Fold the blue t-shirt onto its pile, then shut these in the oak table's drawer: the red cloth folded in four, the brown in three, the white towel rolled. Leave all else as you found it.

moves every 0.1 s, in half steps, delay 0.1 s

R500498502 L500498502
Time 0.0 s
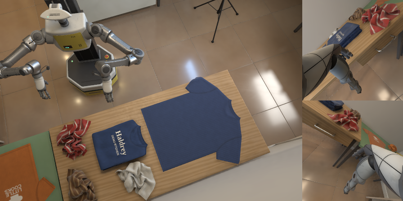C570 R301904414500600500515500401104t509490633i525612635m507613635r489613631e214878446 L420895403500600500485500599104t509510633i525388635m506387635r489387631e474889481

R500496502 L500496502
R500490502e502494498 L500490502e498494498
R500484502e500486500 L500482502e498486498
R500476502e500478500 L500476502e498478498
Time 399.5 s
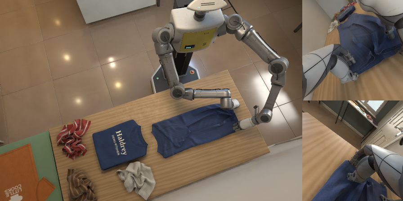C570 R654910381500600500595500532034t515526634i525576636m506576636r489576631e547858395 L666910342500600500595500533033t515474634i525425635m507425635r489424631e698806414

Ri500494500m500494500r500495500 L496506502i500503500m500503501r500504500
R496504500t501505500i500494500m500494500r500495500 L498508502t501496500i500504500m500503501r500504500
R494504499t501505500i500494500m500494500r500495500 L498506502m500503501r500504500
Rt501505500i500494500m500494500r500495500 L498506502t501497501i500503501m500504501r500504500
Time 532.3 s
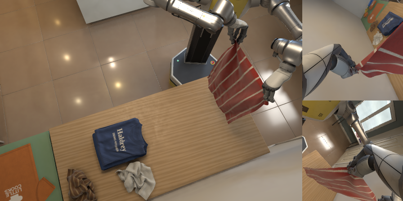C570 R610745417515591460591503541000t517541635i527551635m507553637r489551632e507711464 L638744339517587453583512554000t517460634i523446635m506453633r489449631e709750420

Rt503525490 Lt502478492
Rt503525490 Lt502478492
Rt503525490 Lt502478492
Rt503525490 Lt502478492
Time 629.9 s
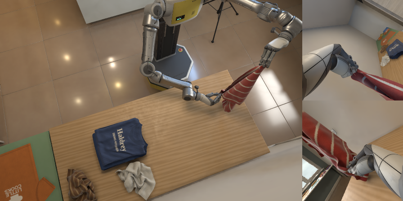C570 R623874391587518545547496412000t517544635i527553635m507553636r489551632e494847432 L648757391477573435573557538000t518455633i527449635m505446636r489448632e688785500

R432448492480502512500t503525490 L505522525504480498500t501483493
R434448492480502512500t503525490 L503524523506482499500t501483493
R434448492480502512500t503525490 L503524523506482499500t501483493
R434448492480500512500t503525490 L505524525506482499500t501483493
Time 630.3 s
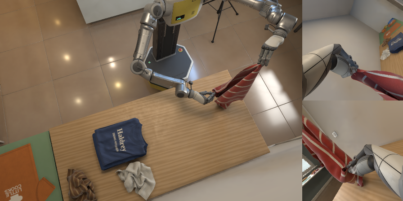C570 R609863389586533539545486412000t517544635i527553635m507553636r489551632e478841432 L649763396487576436567554551000t518455633i527449635m505446636r489448632e694788507

R434448492480500512500t503525490 L505524525506482499500t501483493
R434448494480502512500t503525490 L503522525506482499500t501483493
R434448494480502512500t503525490 L505524523506480499500t501483493
R434448494480502514500t503525490 L505522523506480499500t501483493
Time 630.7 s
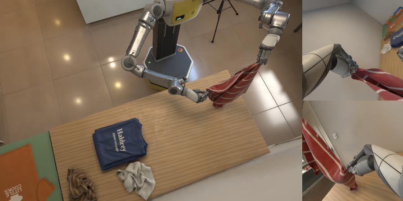C570 R594853386583547532545478414000t517544635i527553635m507553636r489551632e464830433 L651768401497579438559551562000t518455633i527449635m505446636r489448632e697789513

R434448492480502514500t503525490 L505524523506482499500t501483493
R436448492480500512500t503524490 L505524525506482499500t501483493
R440446497480502512500t503524490 L505530525505482507500t501483493
R443444503480508514500t503524490 L505540527502484516500t501483493
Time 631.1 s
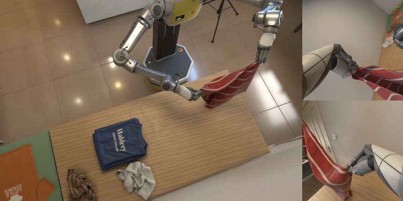C570 R579842383578559522547469417000t517545635i527553635m507553636r489551632e453815436 L652774406506581442549548572000t518455633i527449635m505446636r489448632e700791517

R445442506478510514500t503524490 L505546529501484522500t501483493
R447440508478508514500t503524490 L507544529501484524500t501483493
R447442506478508514500t503524490 L505544527501484522500t501483493
R445442506478510514500t503524490 L505546527501484522500t501484493
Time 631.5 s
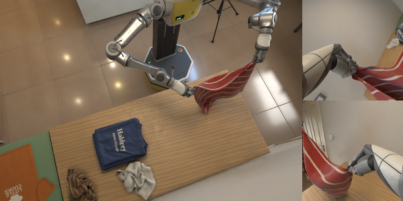C570 R565828383571570504544459420000t517545635i527553635m507552636r489551632e440802444 L654786412498582443529555579000t518455633i527449635m505446636r489448632e703803525

R445442506478510514500t503524490 L505546527501484522500t501483493
R447442506478508514500t503524490 L505548527501484522500t501483493e503552527
R447444506478508514500t503524490 L505546527501484524500t501483493e501552526
R445444506476510513500t503524490 L505546529501484524500t501483493
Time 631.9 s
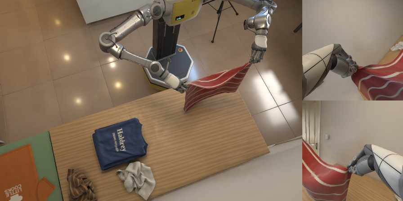C570 R554817383564576488543452424000t517545635i527553635m507552636r489551632e434794450 L654795417492582443511557581000t518455633i527449635m505446636r489448632e704811529

R445444506476510513500t503524490 L505546529501482522500t501483493
R447446504478510514500t503524490e481442540 L505544527501484522500t501483493
R465464504487506510500t503524490e491458525 L504530519502490514500t501483493
Rt503524490 Lt501484493
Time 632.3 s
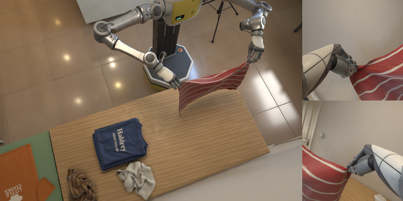C570 R542806383555578471543444429000t518545635i527553635m507552636r489551632e428782460 L655805422484580442492557582000t518455633i527449635m505446636r489448632e703824535

R500498502t503524490 L500502500t501483493
Rt503524490 Lt501483493
Rt503524490 L500498502500500500500t501483493
Rt503524490 Lt501484493
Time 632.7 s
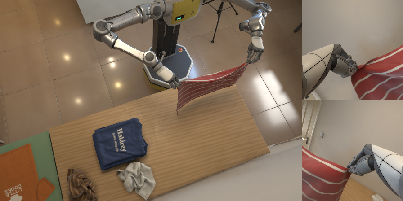C570 R541806382554579471543444429000t518545635i527553635m507552636r489551632e428780461 L655805422484581443491556582000t518455633i527449635m505446636r489448632e702825536

Rt503524490 Lt501484493
Rt503524490 Lt501483493
R500498502t503524490 Lt501483493
Rt503524490 Lt501483493
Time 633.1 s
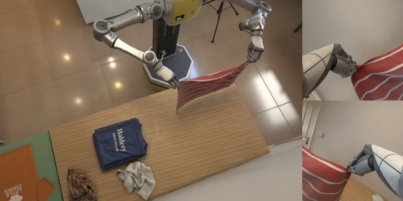C570 R541805383554579471543444429000t518545635i527553635m507552636r489551632e428780461 L655805422484581443490556582000t518455633i527449635m505446636r489448632e703825536

Rt503524490 Lt501483493
Rt503524490 Lt501483493
R498498504t503524490 L500498504t501483493
Rt503524490 L500498502t501483493
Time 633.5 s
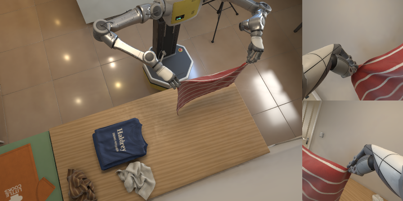C570 R541805383554579471543444429000t518545635i527553635m507552636r489551632e428779461 L655805422484581443490556582000t518455633i527449635m505446636r489448632e703825536

Rt503524490 Lt501484493
Rt503524490 Lt501483493
Rt503524490 Lt501483493
Rt503524490 Lt501484493
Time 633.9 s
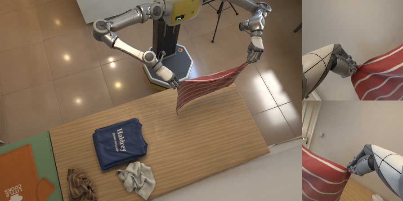C570 R541805383554579471543444429000t518545635i527553635m507552636r489551632e427779462 L655805422484581443491556582000t518455633i527449635m505446636r489448632e702825536

Rt503524490 Lt501483493
Rt503524490 Lt501484493
Rt503524490 Lt501484493
Rt503524490 Lt501484493
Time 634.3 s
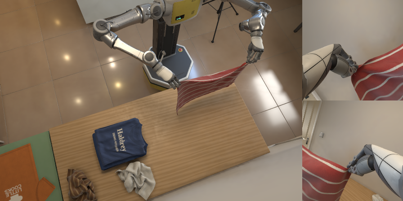C570 R541805383554579471543444429000t518545635i527553635m507552636r489551632e427779462 L655805422484581443491556582000t518455633i527449635m505446636r489448632e702825536

Rt503524490 Lt501483493
Rt503524490 Lt501483493
Rt503524490 Lt501483493
Rt503524490 Lt501483493
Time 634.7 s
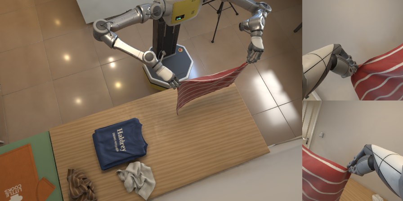C570 R541805383554579471543444429000t518545635i527553635m507552636r489551632e427779462 L655805422484581443490556582000t518455633i527449635m505446636r489448632e702825536

Rt503524490 Lt501483493
Rt503524490 Lt501483493
Rt503524490 Lt501484493
Rt503524490 Lt501483493
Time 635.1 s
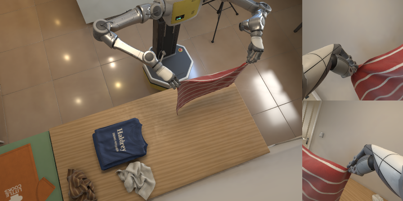C570 R541805383554579471543444429000t518545635i527553635m507552636r489551632e427779462 L655805422484581443491556582000t518455633i527449635m505446636r489448632e702825536

Rt503524490 Lt501483493
Rt503524490 Lt501483493
Rt503524490 Lt501483493
Rt503524490 Lt501483493
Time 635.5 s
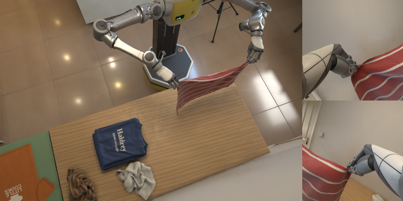C570 R541805383554579471543444429000t518545635i527553635m507552636r489551632e427779462 L655805422484581443490556582000t518455633i527449635m505446636r489448632e702825536

Rt503524490 Lt501483493
Rt503524490 Lt501483493
Rt503524490 Lt501483493
Rt503524490 Lt501483493
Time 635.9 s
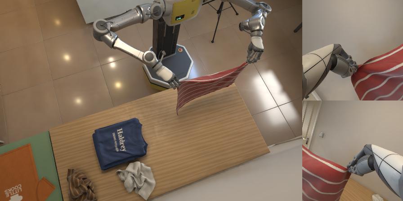C570 R541805383554579471543444429000t518545635i527553635m507552636r489551632e427779462 L655805422484581443491556582000t518455633i527449635m505446636r489448632e702825536

Rt503524490 Lt501483493
Rt503524490 Lt501483493
Rt503524490 Lt501484493
Rt503524490 Lt501484493
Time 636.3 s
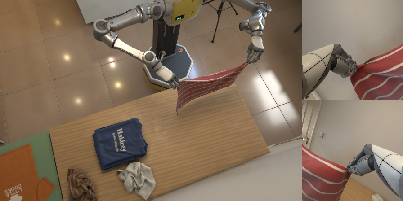C570 R541805383554579471543444429000t518545635i527553635m507552636r489551632e427779462 L655805422484581443490556582000t518455633i527449635m505446636r489448632e702825536

Rt503524490 Lt501483493
Rt503524490 Lt501483493
Rt503524490 Lt501483493
Rt503524490 Lt501484493
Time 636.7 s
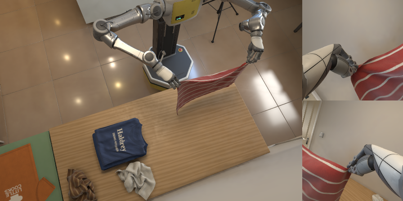C570 R541805383554579471543444429000t518545635i527553635m507552636r489551632e427779462 L655805422484581443491556582000t518455633i527449635m505446636r489448632e702825536

Rt503524490 Lt501484493
Rt503524490 Lt501484493
Rt503524490 Lt501483493
Rt503524490 Lt501483493
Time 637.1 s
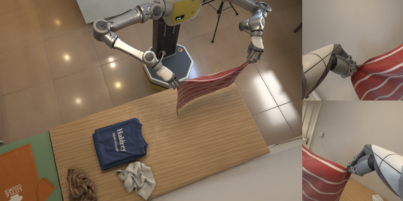C570 R541805383554579471543444429000t518545635i527553635m507552636r489551632e427779462 L655805422484581443491556582000t518455633i527449635m505446636r489448632e702825536

Rt503524490 Lt501483493
Rt503524490 Lt501483493
Rt503524490 Lt501483493
Rt503524490 Lt501483493
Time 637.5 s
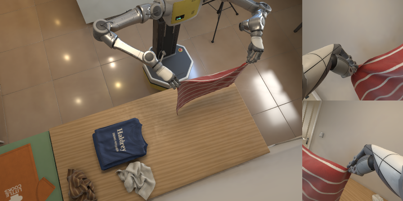C570 R541805383554579471543444429000t518545635i527553635m507552636r489551632e427779462 L655805422484581443491556582000t518455633i527449635m505446636r489448632e702825536

Rt503524490 Lt501483493
Rt503524490 Lt501483493
Rt503524490 Lt501484493
Rt503524490 Lt501484493
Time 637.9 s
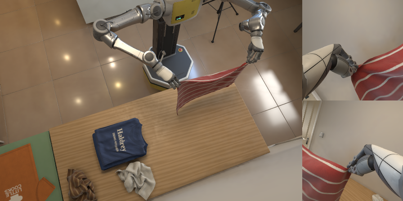C570 R541805383554579471543444429000t518545635i527553635m507552636r489551632e427779462 L655805422484581443491556582000t518455633i527449635m505446636r489448632e702825536

Rt503524490 Lt501483493
Rt503524490 Lt501483493
Rt503524490 Lt501483493
Rt503524490 Lt501483493
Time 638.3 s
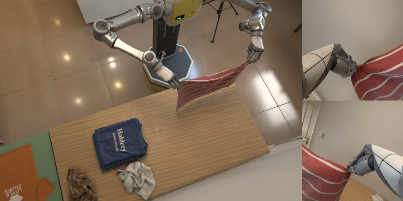C570 R541805383554579471543444429000t518545635i527553635m507552636r489551632e427779462 L655805422484581443491556582000t518455633i527449635m505446636r489448632e702825536

Rt503524490 Lt501483493
R497498506t503524490 L499500506t501484493
R494500513500502502500t503524490 L496500514500498498500t501484493
R491500521t503524490 L495500522502496498500t501484493
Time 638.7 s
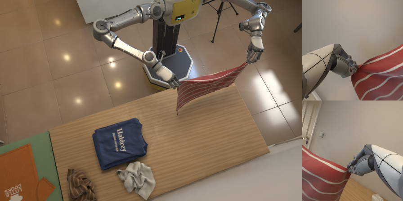C570 R541805383554579470543444429000t518545635i527553635m507552636r489551632e427779462 L655806423484581443490556582000t518455633i527449635m505446636r489448632e702825536

R489502525500502504500t503524490 L497500526504498498500t501483493
R489502525500502504500t503524490 L495500526502498496500t501484493
R489500523502502504500t503524490 L495502524502498496500t501484493
R489502523502502504500t503524490 L495502524504498497500t501484493
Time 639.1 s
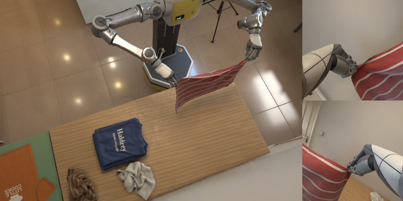C570 R539806388551580470543445428000t518545635i527553635m507552636r489551632e426776466 L654806427487582444490555583000t518455633i527449635m505446636r489448632e703825538

R489502523499502506500t503524490 L497502524504498497500t501484493
R489502525499502506500t503524490 L495500526502498496500t501484493
R487500525502502504500t503524490 L495500526502498498500t501484493
R489500521502502504500t503524490 L495502524504498498500t501483493
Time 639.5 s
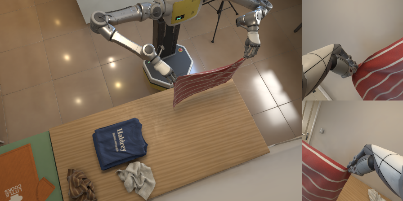C570 R536807392548582469544447428000t518545635i527553635m507552636r489551632e425771470 L653807432490583446490553584000t518455633i527449635m505446636r489448632e704823540

R494500513t503524490 Lt501484493
Rt503524490 Lt501484493
Rt503524490 L500498502t501483493
R498500504t503524490 Lt501484493
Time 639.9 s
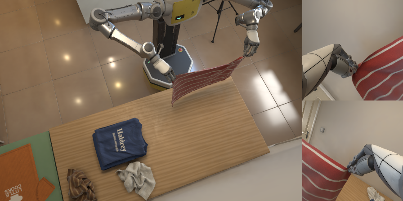C570 R535807394546583469544448427000t518545635i527553635m507552636r489551632e425769472 L652807434491584447489552585000t518455633i527449635m505446636r489448632e705823541

Rt503524490 Lt501484493
Rt503524490 Lt501484493
Rt503524490 Lt501484493
R500502500t503524490 L502502500t501483493
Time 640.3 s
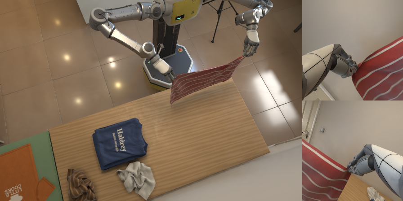C570 R535807394546583469544448427000t518545635i527553635m507552636r489551632e425768472 L652807435491584447489552585000t518455633i527449635m505446636r489448632e705822541

R503514492502500500500t503524490 L505514491502500500500t501484493
R506526485504500500500t503524490 L506526483504500500500t501484493
R507530479506502503500t503524490 L508530481506500503500t501484493
R507530479506502503500t503524490 L508530481506498503500t501484493
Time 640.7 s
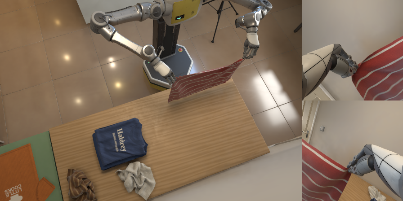C570 R536811391546584471544450426000t518545635i527553635m507552636r489551632e425772469 L653811432491586449489550586000t518455632i527449635m505447636r489448632e704824540

R508528483506500503500t503524490 L508530481504500500500t501484494
R508530483504500502500t503524490 L508530481504500500500t501484494
R509528475504500502500t503524490 L509530477506500503500t501484494
R510532469508500503500t503524490 L512532469508500503500t501484493
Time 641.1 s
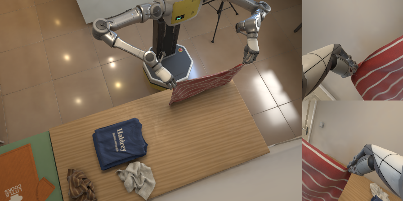C570 R538819385544586475545455423000t518545635i527553635m507552636r489551632e427781461 L655819426489588454488545588000t518454633i527449635m505446636r489448632e702828538

R512532465508500503500t503524490 L512534465508500503500t501484493
R514532467508500503500t503524490 L514532465508500503500t501484493
R512532469508502503500t503524490 L514532467508500503500t501484493
R512532469506502503500t503524490 L514532469506498503500t501484493
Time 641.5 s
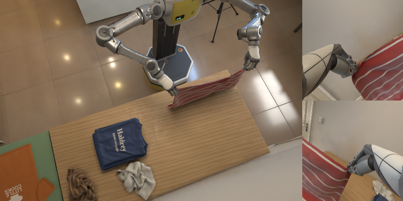C570 R540826378543588481546460421000t518545635i527553635m507552636r489551632e431786456 L658826419487590459488540591000t518455633i527449635m505446636r489448632e701829534

R512530467506500503500t503524490 L512532469506498503500t501484493
R512532467508500503500t503524490 L512532467508500503500t501484493
R512532467508500503500t503524490 L514532467508500503500t501484493
R512532467506502503500t503524490 L512532467506500503500t501483493
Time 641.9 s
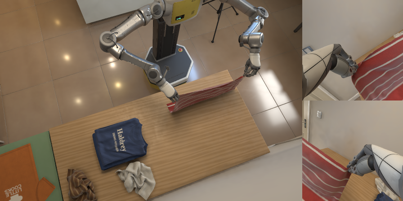C570 R543834371541590486547466419000t518545635i527553635m507552636r489551632e436791449 L660834411485592464486534593000t518455633i527449635m505446636r489448632e698830529

R514532467506502503500t503524490e532514468 L512532467506500501500t501484493
R514530467508500503500t503524490e534510466 L512532467508500501500t501484493e487496470
R512530467508500503500t503524490e534512468 L514532467508500503500t501484493e487494470
R512532467506500503500t503524490 L514532467506498503500t501484493
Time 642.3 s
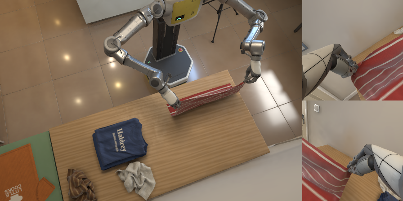C570 R546842363539592492548472417000t518545635i527553635m507552636r489551632e442794442 L663842403483594470486528595000t518454633i527449635m505446636r489448632e696830523

R512532467507502505500t503524490 L512534467508498503500t501484494
R512530465507502505500t503524490 L512532465508500503500t501484494
R512530465508500503500t503524490 L514532465508500503500t501484494
R512534465508500503500t503524490 L514532467508500503500t501484493
